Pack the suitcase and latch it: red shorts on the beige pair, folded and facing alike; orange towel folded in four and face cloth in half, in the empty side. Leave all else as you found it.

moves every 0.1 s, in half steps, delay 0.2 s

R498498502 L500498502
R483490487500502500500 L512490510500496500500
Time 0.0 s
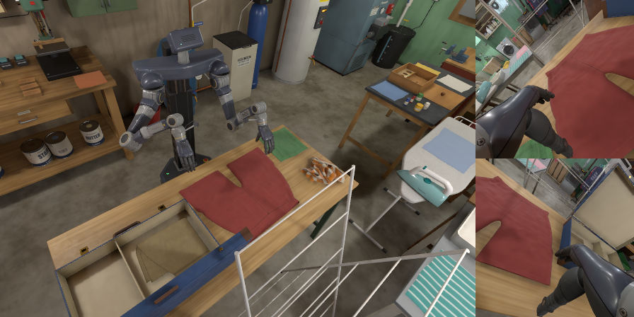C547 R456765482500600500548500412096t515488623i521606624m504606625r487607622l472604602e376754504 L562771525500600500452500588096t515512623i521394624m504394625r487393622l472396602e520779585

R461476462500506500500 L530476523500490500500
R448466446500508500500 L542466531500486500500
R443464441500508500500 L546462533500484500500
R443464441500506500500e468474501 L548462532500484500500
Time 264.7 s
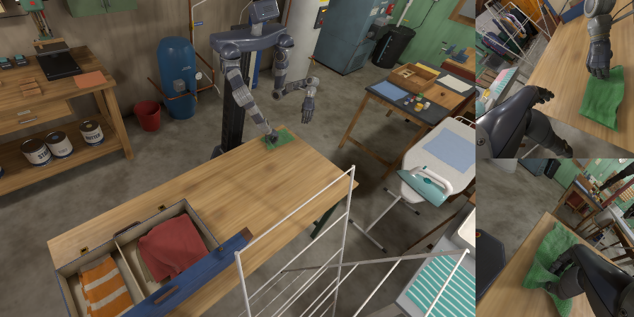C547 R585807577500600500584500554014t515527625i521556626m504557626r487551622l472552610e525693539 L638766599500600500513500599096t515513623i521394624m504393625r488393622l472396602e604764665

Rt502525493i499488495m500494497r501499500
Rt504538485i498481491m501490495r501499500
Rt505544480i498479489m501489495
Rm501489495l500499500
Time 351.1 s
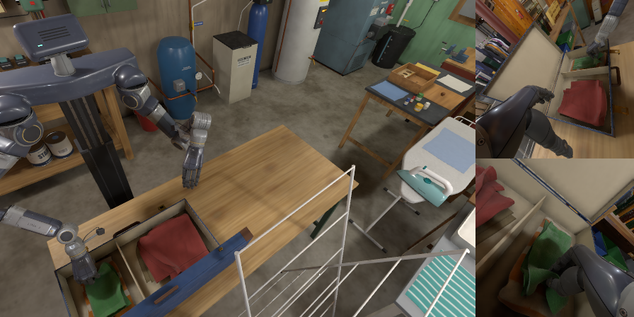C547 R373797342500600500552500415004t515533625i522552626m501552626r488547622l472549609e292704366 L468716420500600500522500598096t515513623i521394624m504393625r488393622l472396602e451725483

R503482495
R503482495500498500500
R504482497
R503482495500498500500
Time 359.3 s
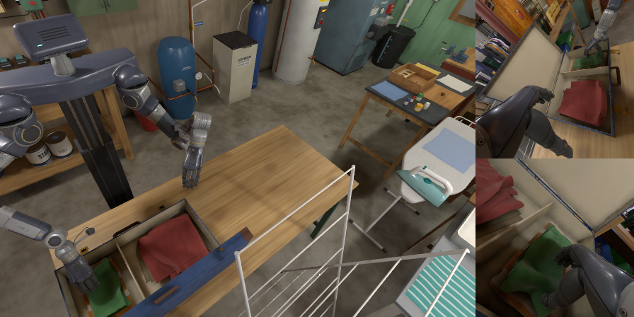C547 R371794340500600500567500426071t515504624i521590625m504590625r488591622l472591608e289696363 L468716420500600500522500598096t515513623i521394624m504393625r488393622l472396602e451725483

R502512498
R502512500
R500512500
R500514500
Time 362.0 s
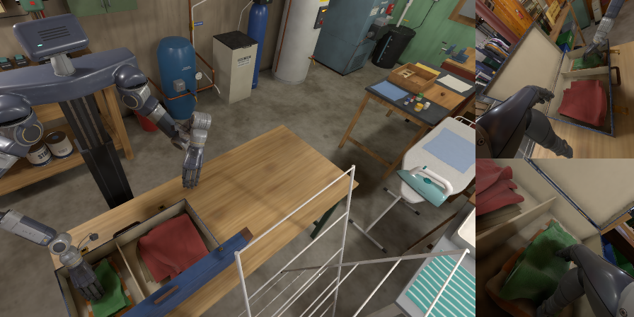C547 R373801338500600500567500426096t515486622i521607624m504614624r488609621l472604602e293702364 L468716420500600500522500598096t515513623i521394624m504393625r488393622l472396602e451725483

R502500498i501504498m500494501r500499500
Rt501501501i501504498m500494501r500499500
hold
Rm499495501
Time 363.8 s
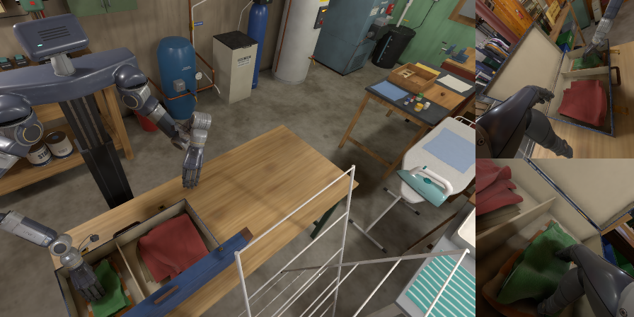C547 R374801336500600500567500426096t515490623i521605624m504606625r487607621l472604602e294701363 L468716420500600500522500598096t515513623i521394624m504393625r488393622l472396602e451725483

R498498502
R498490502
R498482502
R498476502t500497500
R498474502t500496500i500501500
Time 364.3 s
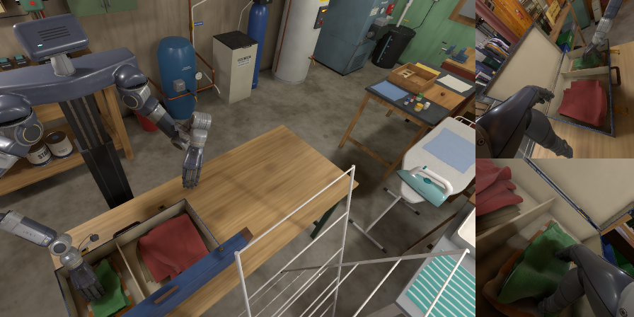C547 R373800337500600500567500426096t515492623i521606624m504606626r487607621l472604602e294701363 L468716420500600500522500598096t515513623i521394624m504393625r488393622l472396602e451725483

R499476504500502500500m500502500
R500478510500506500500i499500500
R500480512500508500500i500499500m500502499
R498480511500508500500m500501499
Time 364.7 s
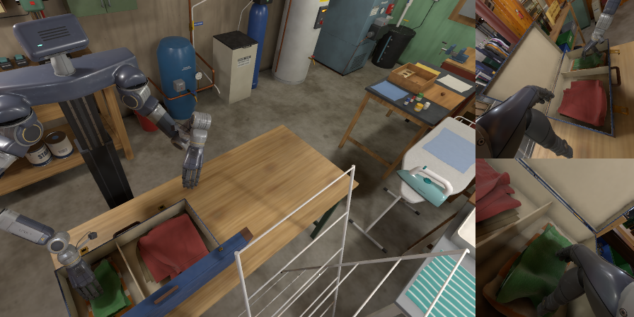C547 R373795337500600500567500425096t515488623i521606624m504604626r487607621l472604602e292697362 L468716420500600500522500598096t515513623i521394624m504393625r488393622l472396602e451725483

R498480511500508500500
R498480511500508500500e498494498
R498486513500508500500e498498500
R498492514500508500500e498506502
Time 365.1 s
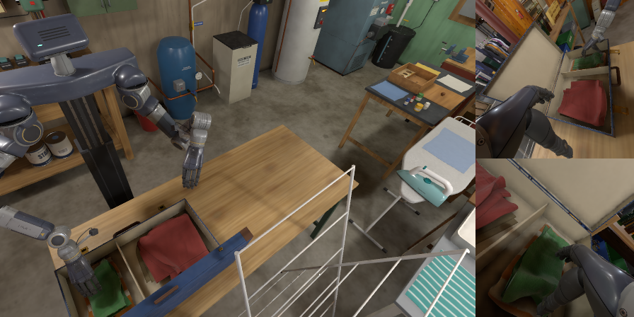C547 R373791339500600500562500421096t515488623i521605624m504606625r487607621l472604602e290697363 L468716420500600500522500598096t515513623i521394624m504393625r488393622l472396602e451725483

R499494516500508500500
R498492514500508500500
R496492515500510500500
R496494515500510500500
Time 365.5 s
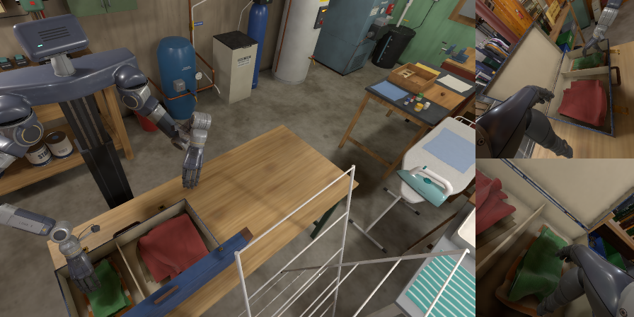C547 R373789342500600500557500418096t515488623i521605624m504606625r487607621l472604602e289698363 L468716420500600500522500598096t515513623i521394624m504393625r488393622l472396602e451725483

hold
hold
hold
hold
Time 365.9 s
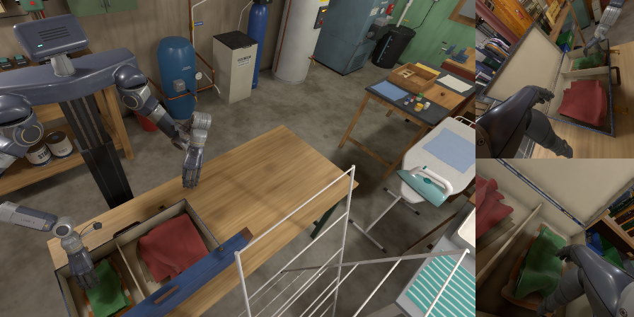C547 R373788344500600500552500414096t515488623i521605624m504606625r487607621l472604602e289700365 L468716420500600500522500598096t515513623i521394624m504393625r488393622l472396602e451725483

R498498502
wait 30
R500506502500498500500t500507501i500494501m500496500r500496500l500498501
R498512502500494500500t500509501i500490501m500494500r500494500l500497502
R498514502500494500500i500491501r500494500
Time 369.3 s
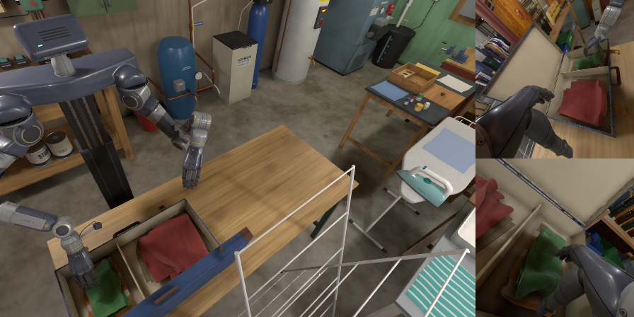C547 R373788344500600500552500414096t515488623i521605624m504606625r487607621l472604602e289700365 L468716420500600500522500598096t515513623i521394624m504393625r488393622l472396602e451725483

R498512502500494500500t500506500i500493500m500494500r500494500
R498512502500494500500t500506500i500494500m500494500r500494500l500497501
R498512502500494498500t500506500i500494500m500494500r500494500l500497502
R498512502500494498500t500506500i500494500m500494500r500494500
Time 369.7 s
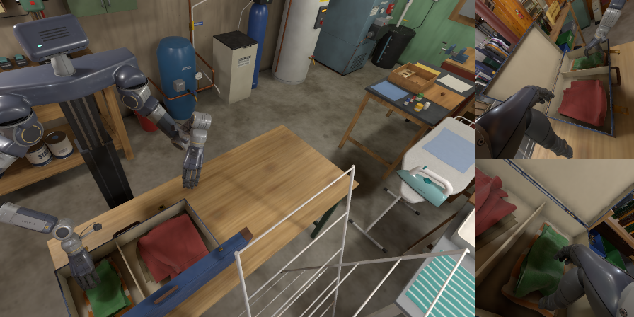C547 R372791344500600500555500417085t515498624i521595625m504600625r487600621l472601604e289700365 L468716420500600500522500598096t515513623i521394624m504393625r488393622l472396602e451725483

R498514500500494500500t500506500i500494500m500495500r500494500l501500500
R498514500500494500500t500506500i500494500m500495500r500494500l501499500
R498512502500494500500t500505500i500494500m500495500r500494500l500499501
R498512502500494500500t500505500i500494500m500495500r500494500l500501500
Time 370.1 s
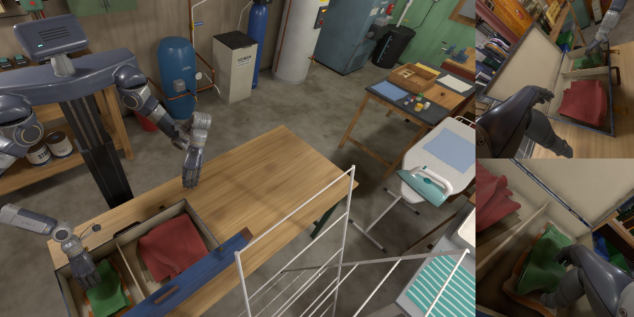C547 R372794344500600500559500419070t515505624i521587625m504592625r487592621l472598605e289701365 L468716420500600500522500598096t515513623i521394624m504393625r488393622l472396602e451725483

R500512502500494500500t500505500i500494500m500495500r500494500l500494503
Rt500505500i500495500m500495500r500495500l500498501
Ri500495500m500495500r500495500l500496502
Rt500504500i500495500m500495500r500495500l500496502
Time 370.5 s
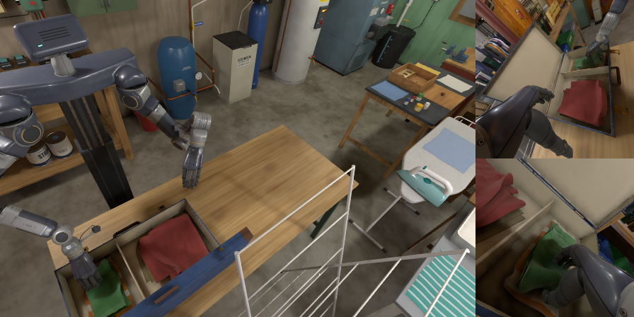C547 R372797344500600500563500422057t515511624i521580625m504586625r487584621l472598606e290702365 L468716420500600500522500598096t515513623i521394624m504393625r488393622l472396602e451725483

Ri500496500m500495500r500495500
R498500500t500503500i500496500m500495500r500495500l500496501
Rt500503500i500496500m500495500r500495500l500494501e506496497
Rt500503500i500496500m500495500r500495500l500494500
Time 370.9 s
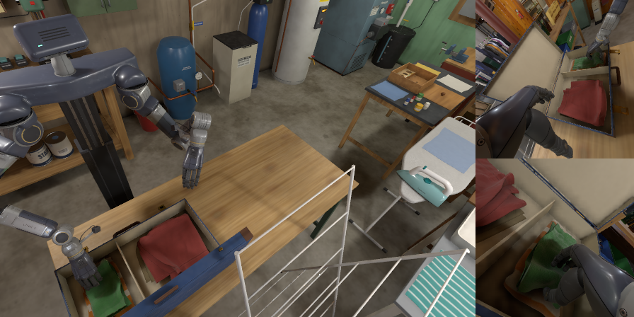C547 R372797344500600500563500423048t515515624i521574625m504581625r487579621l472592608e290702365 L468716420500600500522500598096t515513623i521394624m504393625r488393622l472396602e451725483

Rt500503500i500496500m500495500r500495500l500494500
Rt500503500i500496500m500495500r500496500l500496500
Rt500504500i500496500m500495500r500496500l500495500
Ri500496500m500496500r500496500l500495500
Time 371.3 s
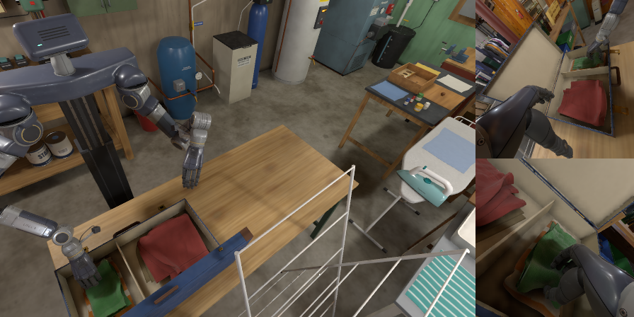C547 R372797344500600500563500422038t515519624i521569625m504574625r487572621l472584609e290701365 L468716420500600500522500598096t515513623i521394624m504393625r488393622l472396602e450725483

Rt500504500i500496500m500496500r500496500l500495500
Rt500504500i500496500m500496500r500496500l500495500
Rt500504500i500496500m500496500r500496500l500495500
Rt500504500i500496500m500496500r500496500l500495500
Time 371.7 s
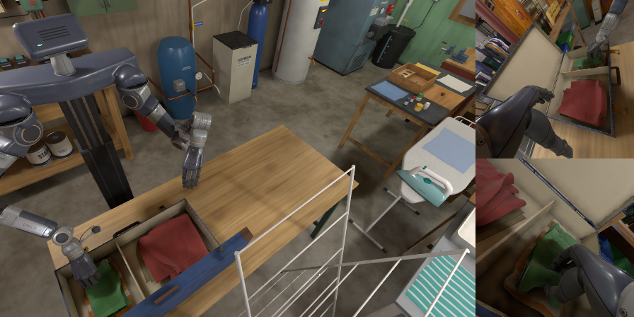C547 R372797344500600500563500422029t515522624i521564625m504568625r487567621l472578609e290701365 L468716420500600500522500598096t515513623i521394624m504393625r488393622l472396602e450725483

Rt500504500i500496500m500495500r500496500l500495500
Rt499504500i500496500r500496500l500495500
Rt499505500i500495500m500495500r500496500l500495500
R500498500t500505500i500495500m500495500r500495500l500495500
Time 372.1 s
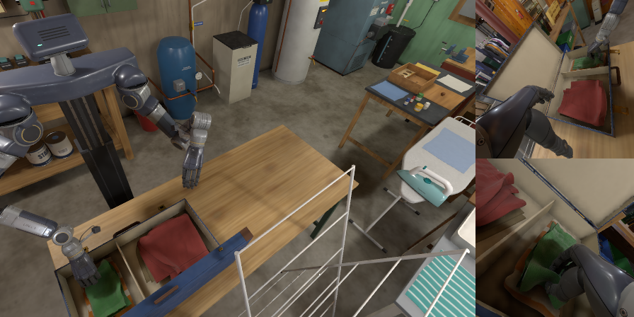C547 R372797344500600500563500422020t516527624i521560625m504563625r487563621l472572609e290701365 L468716420500600500522500598096t515513623i521394624m504393625r488393622l472396602e450725483

Rt500505500i500495500m500495500r500495500l500495500
Rt500506500i500494500m500495500r500495500l500495500
Rt500507500i500493499m500495500r500495500l500495500
Rt500508499i500492498m500494500r500495500l501495500
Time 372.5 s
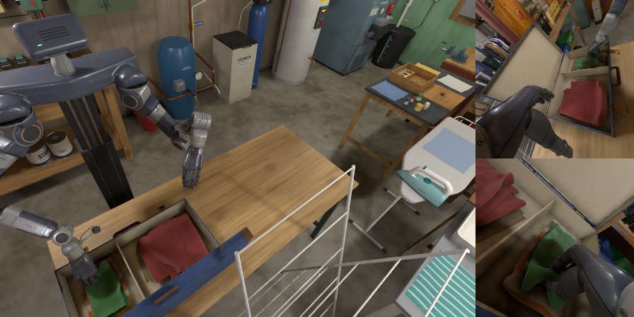C547 R372797344500600500563500422012t515530625i521556626m504558625r487557622l472566609e290701365 L468716420500600500522500598096t515513623i521394624m504393625r488393622l472396602e450725483

Rt500504498i500494498m500494499r500495500l501495500
Ri499495499m500493499r500494500l500495500
Rt499505499m500493499l500495500
Rt501522494i499490496m500495497r500496499l500491500
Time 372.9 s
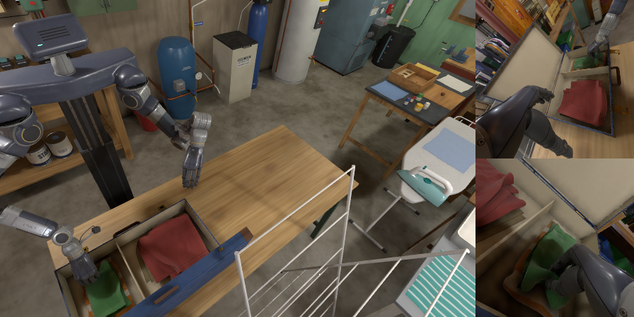C547 R372797344500600500563500422008t516530626i522554627m504554627r487552622l473559609e290701365 L468716420500600500522500598096t515513623i521394624m504393625r488393622l472396602e450725483

Rt503537487i498483493m501493495
Rt505547477i498477488m501489492
Ri496478489m501488493
R500492502t504545477
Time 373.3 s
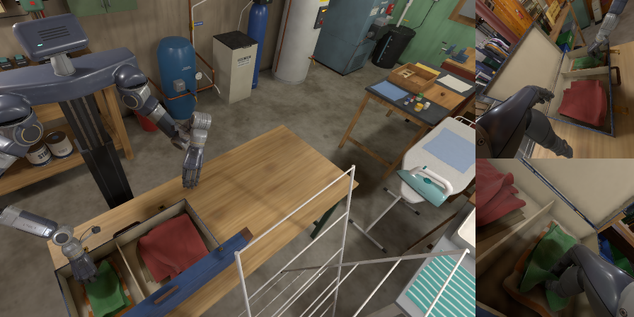C547 R372797344500600500563500422006t516530626i522550626m504552626r487548622l472551610e290701365 L468716420500600500522500598096t515513623i521394624m504393625r488393622l472396602e450725483

R500484502t505543478i496476488
R498480500498502500500
R498480500m500487493
R500480502500502500500
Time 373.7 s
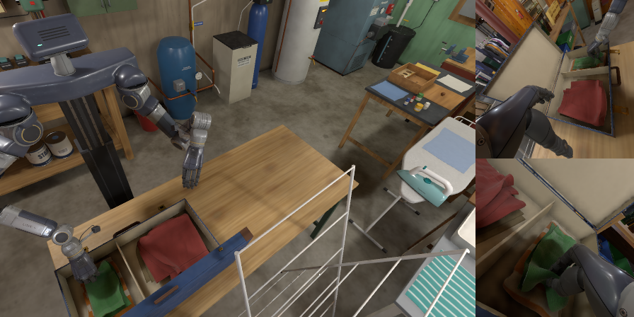C547 R373796344500600500563500423003t516534625i522552626m505552626r487548622l473549609e290700365 L468716420500600500522500598096t515513623i521394624m504393625r488393622l472396602e450725483

R500480500t505543478
R498478500
R498476502500502500500e500480490
R498476502
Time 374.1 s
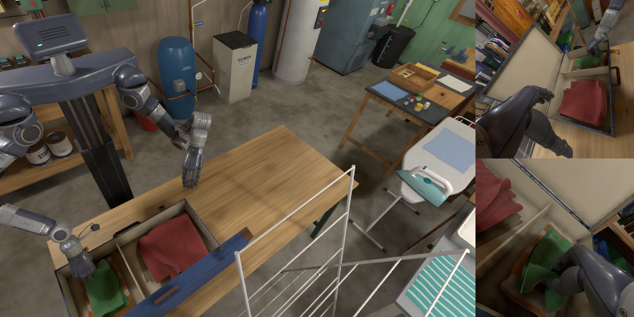C547 R373791344500600500562500422003t515534625i522552626m501552626r487548622l473549609e289698364 L468716420500600500522500598096t515513623i521394624m504393625r488393622l472396602e450725483

R500476502
R500476502
R498476502500502500500
R498476502
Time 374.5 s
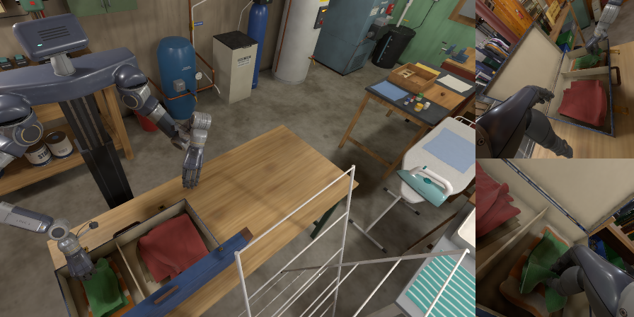C547 R373787344500600500561500421003t515534625i522552626m501552626r487548622l473549609e288694362 L468716420500600500522500598096t515513623i521394624m504393625r488393622l472396602e450725483

R498478502
R498486500
hold
hold
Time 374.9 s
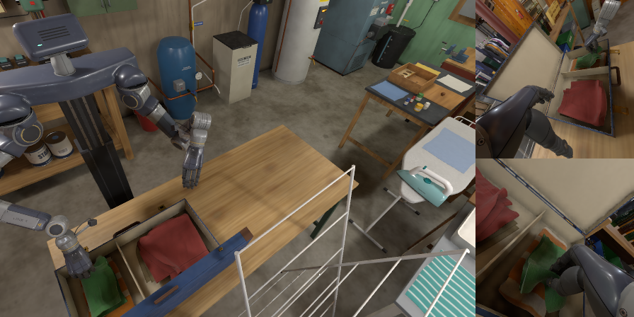C547 R373781344500600500561500420003t515534625i522552626m501552626r487548622l473549609e287691362 L468716420500600500522500598096t515513623i521394624m504393625r488393622l472396602e450725483

R500500502
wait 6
R500498502t505541479i497476488m504488494r501500500l500501500
R500496500t502524491i498492497m503501499r499511502l496511503
R500496500t500490500i500521502m500525501r499530503l497527503
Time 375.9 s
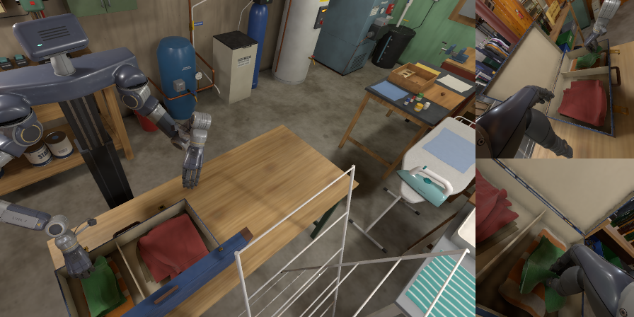C547 R373781344500600500561500421003t515534625i522552626m501552626r487548622l473549609e287691362 L468716420500600500522500598096t515513623i521394624m504393625r488393622l472396602e450725483

R502496502t499468500i500540500m499535500r498542500l500538499
Rt500462499i500535499m500531499r500532498l502531497
R500498500t500471498i499522497r502517497
R500498500t500490499i500508498m500510499r502507498l502510497
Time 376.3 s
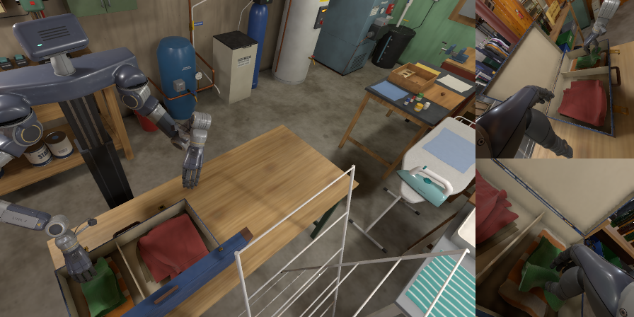C547 R373780343500600500561500420046t515517626i521579628m503579627r485582624l470580611e288691361 L468716420500600500522500598096t515513623i521394624m504393625r488393622l472396602e450725483

R502496500t500499500
R500496502
R498496502t500501500r500501500
R496496503
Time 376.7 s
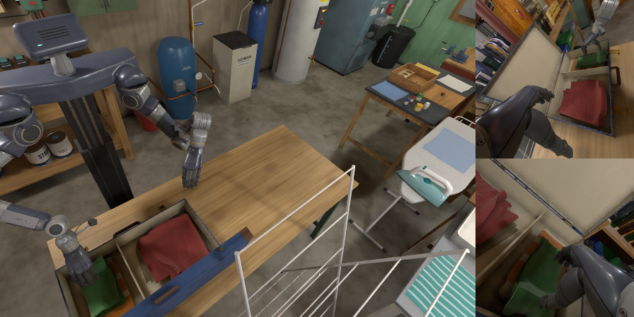C547 R374780343500600500561500420079t515499625i521593626m504593626r487593621l472594607e288691361 L468716420500600500522500598096t515513623i521394624m504393625r488393622l472396602e450725483

R496496503
R496496503
R498496502
R499496504
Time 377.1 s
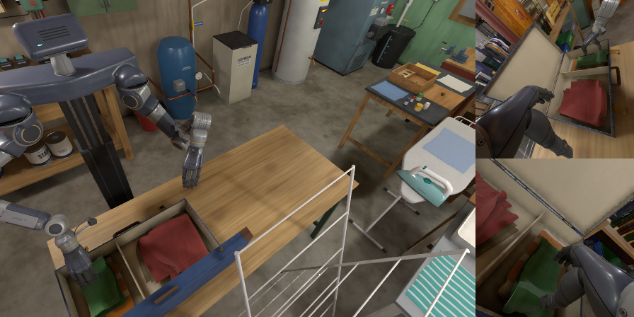C547 R373780343500600500561500420078t515500625i521593626m504594626r487594621l472595607e288690361 L468716420500600500522500598096t515513623i521394624m504393625r488393622l472396602e450725483

R499494504
hold
R498496502
R498494502
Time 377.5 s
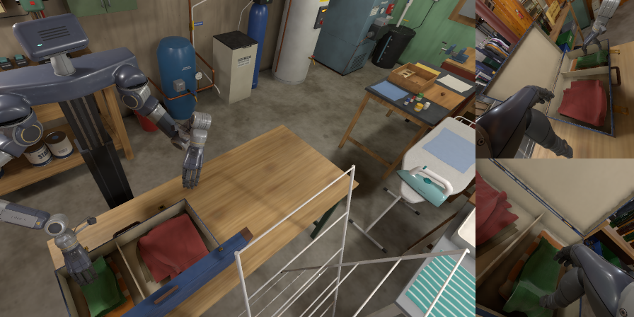C547 R373779344500600500561500420078t515500625i521593626m504594626r487594621l472595607e287690361 L468716420500600500522500598096t515513623i521394624m504393625r488393622l472396602e450725483

R500494502e505490493
R500494500
R500494500
R500492500
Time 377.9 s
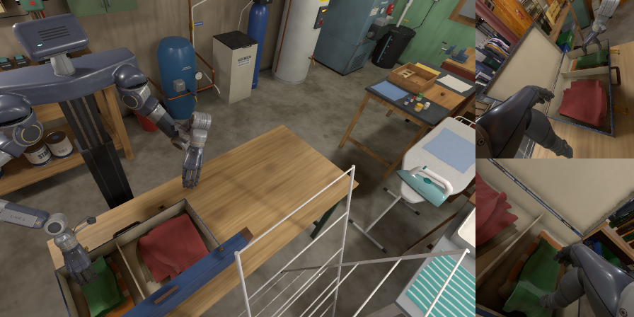C547 R373778344500600500561500421078t515500625i521593626m504594626r487594621l472595607e287689361 L468716420500600500522500598096t515513623i521394624m504393625r488393622l472396602e451725483

R500492500
R500492500
R502494500
hold
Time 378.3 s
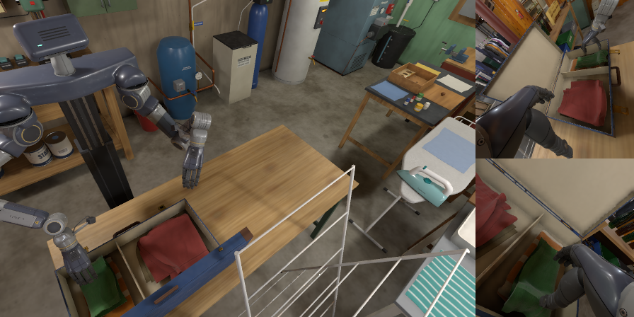C547 R373776343500600500561500420078t515500625i521593626m504594626r487594621l472595607e288687360 L468716420500600500522500598096t515513623i521394624m504393625r488393622l472396602e451725483

hold
hold
R498498502
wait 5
R500500500m500499500r500499500l500497501
R510508490t500504500i500496500m500496500r500496500
R523518480500502500500l500497501
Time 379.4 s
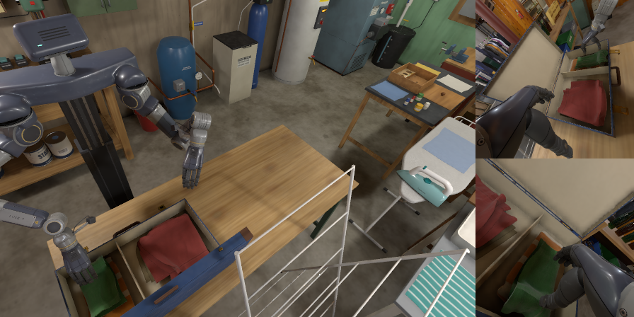C547 R374776343500600500561500420078t515500625i521593626m504594626r487594621l472595607e288687360 L468716420500600500522500598096t515513623i521394624m504393625r488393622l472396602e451725483

R528522475t500501500i499500500m500500499
R528522473t500508500i500496500m500498499
R528520473t500501500i500499500m500499500e539510489
R528520473t500507500i500496500m500497500e539508489
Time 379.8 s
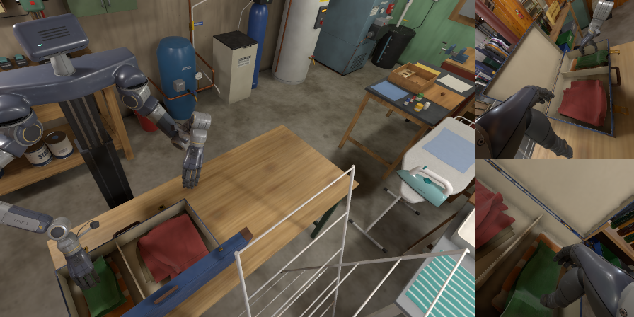C547 R378779339500600500560500420072t515503625i521590626m504590625r487590621l472592608e293689358 L468716420500600500522500598096t515513623i521394624m504393625r488393622l472396602e451725483

R526520475500502498500t500498500i500501500m500500501e539510491
R524522476
R521522480
R514524487
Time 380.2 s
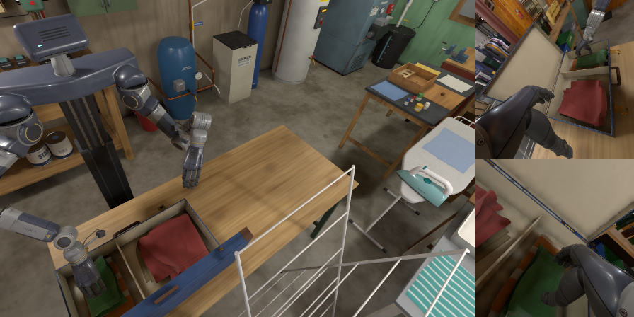C547 R384784333500600500559500420065t515508625i521588626m504589625r487590621l472592608e301691356 L468716420500600500522500598096t515513623i521394624m504393625r488393622l472396602e451725483

R510524490
R508522488
R510522488
R509524490
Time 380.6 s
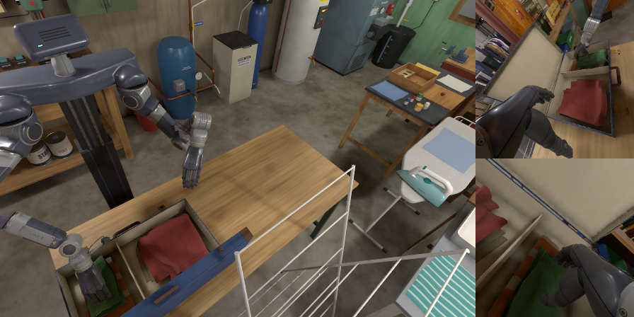C547 R388789329500600500559500419069t515505625i521589626m504590626r487590621l472592608e306695356 L468716420500600500522500598096t515513623i521394624m504393625r488393622l472396602e451725483

R505522495
R502518498
R498518500
R498518502
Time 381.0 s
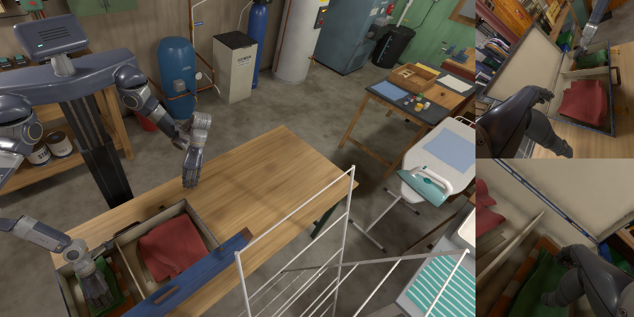C547 R390795327500600500559500419069t515505625i521589626m504590626r487590621l472592608e310698357 L468716420500600500522500598096t515513623i521394624m504393625r488393622l472396602e451725483

R498516502
R500516502e514506502
R503510495
R507502493t500499500
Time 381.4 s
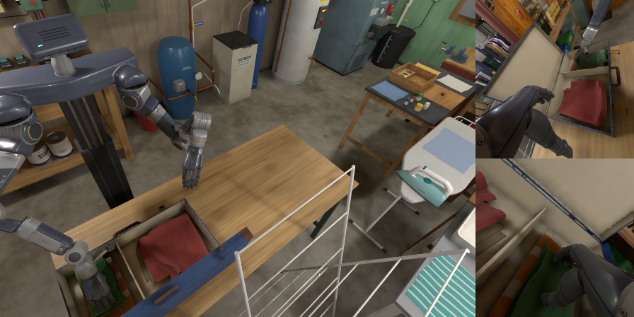C547 R390799327500600500559500419069t515505625i521589626m504590626r487590621l472592608e311701358 L468716420500600500522500598096t515513623i521394624m504393625r488393622l472396602e451725483

R507498491
R507500491m500501500
R506500489m500501499
R506500489m500500499r500497500l500498501
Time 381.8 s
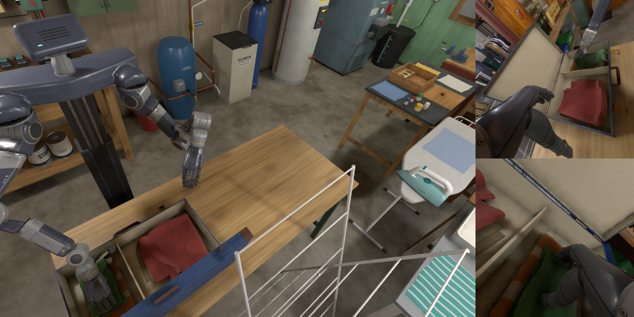C547 R391800325500600500559500419070t515503625i521588626m504589626r487590621l472592608e314701358 L468716420500600500522500598096t515513623i521394624m504393625r488393622l472396602e451725483

R507500491t500505500i500498500m500499500r500494500l500494501
R507500491t500509500i500496500m500498500
R507500491m500498500r500496500
R507500491i500498500m500498500r500496500l500497500
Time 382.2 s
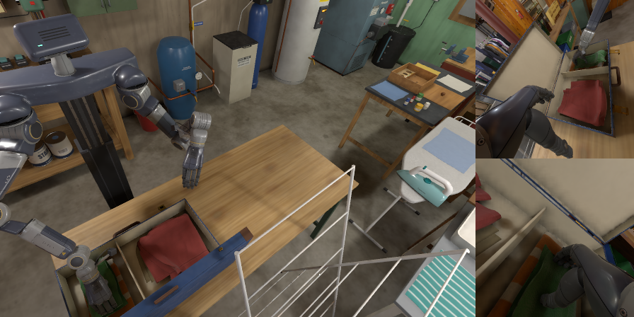C547 R393801323500600500559500419069t515503625i521588626m504588625r487587621l472589609e316701358 L468716420500600500522500598096t515513623i521394624m504393625r488393622l472396602e451725483

R505500495i500498500m500497500r500496500l500496500
Rr500496500l500496500
Rt500502500m500498501r500496500l500497500
Rm500498501l500498500
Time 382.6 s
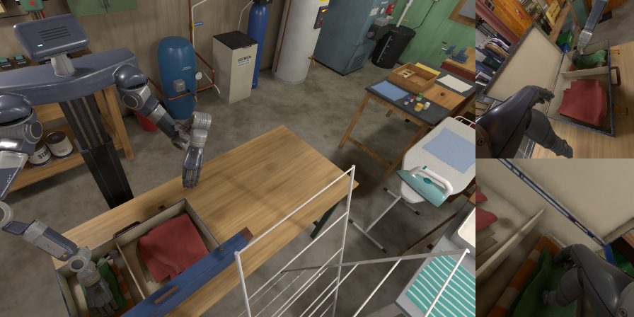C547 R394801321500600500559500419059t515510625i521583626m504584625r487582621l472583609e319700357 L468716420500600500522500598096t515513623i521394624m504393625r488393622l472396602e451725483

Rm500498500l500498500
Rr500498500
hold
Rl500499500
Rt500501500
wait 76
R498488502
R498476502
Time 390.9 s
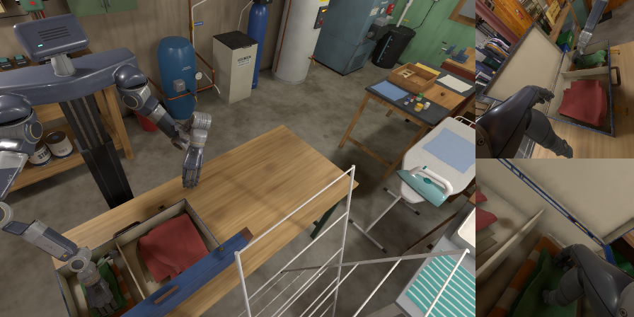C547 R394801321500600500559500419057t515510625i521582626m504582625r487577622l472579609e319700357 L468716420500600500522500598096t515513623i521394624m504393625r488393622l472396602e451725483

R498472500
R496470503i500499500r500499500
R491464510498500500500t500494500i500507500m500508501r500513500l501511500e484476491
R485458517498500498500e472478493
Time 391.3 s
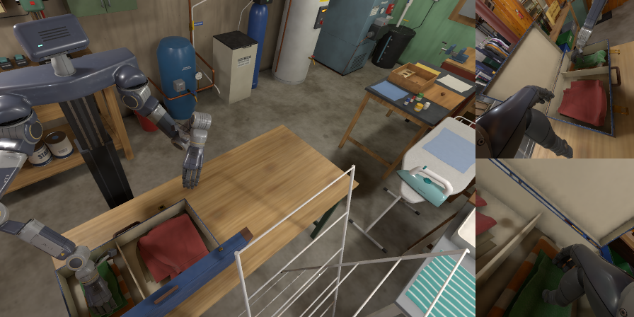C547 R394796321500600500559500419056t515511625i521582626m504581625r487577622l472579609e317698356 L468716420500600500522500598096t515513623i521394624m504393625r488393622l472396602e451725483

R481458519497500496500t500494500m500507500e465480496
R481458519495500497500l500503499
R481460521496500499500
R480460524497500496500
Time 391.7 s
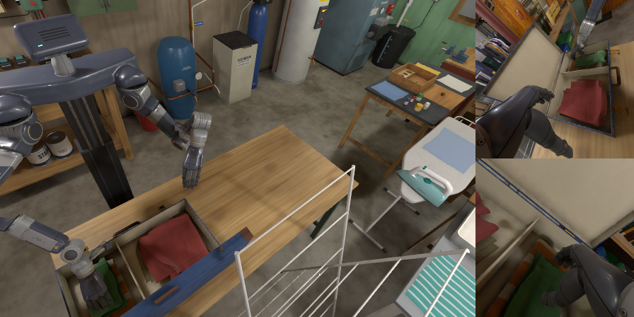C547 R391787324502600498559497419069t515505625i521589626m504589626r487589622l473590609e310693355 L468716420500600500522500598096t515513623i521394624m504393625r488393622l472396602e451725483

R469464534495500495500
R459468546491498493500
R453470555488498492500e428514533
R451470555488498492500
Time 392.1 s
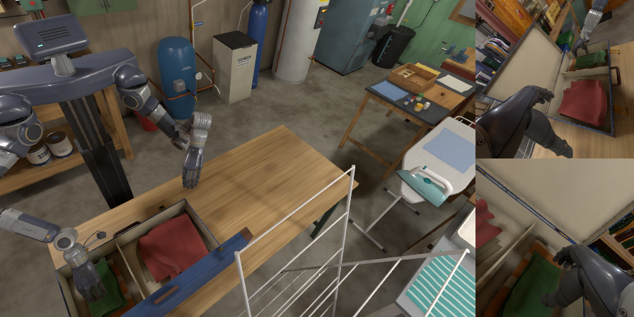C547 R387780329504600494559493420070t515504625i521589626m504590625r487590622l473589609e300692357 L468716420500600500522500598096t515513623i521394624m504393625r488393622l472396602e451725483

R452470553490498491500
R456474550491500493500
R473484531495500497500
R492494512
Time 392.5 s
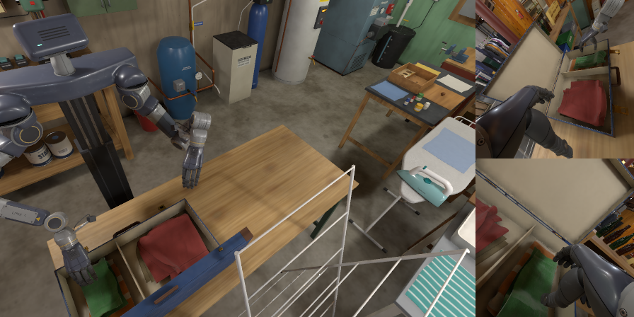C547 R376772341512598485559481422070t515504625i521589626m504590625r487590622l473589609e283695366 L468716420500600500522500598096t515513623i521394624m504393625r488393622l472396602e450725483

R500500502500498500500
hold
hold
hold
